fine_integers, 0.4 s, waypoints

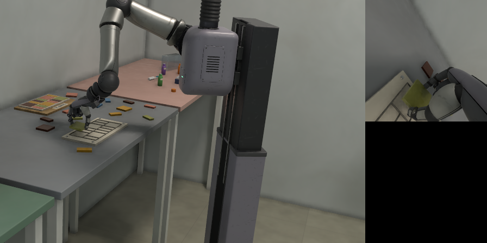R 457 -72 47, 1 -13 -99, 87 -49 7, 29, tips 13 10 104, 12 65 105, 5 38 53, -9 36 47. Base. Camera 471 1589 605, -21 -93 -30, -98 19 9
45747,-7161,4745,26136,15219,-837,2915,1269,963,10447,1185,6495,10543,514,3783,5293,-898,3563,4701,0,0,0

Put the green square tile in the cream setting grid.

45611,-7106,4707,26174,15087,-851,1391,1348,2353,10313,1348,5087,10328,515,3738,5317,-849,3526,4722,-49,-1,-3
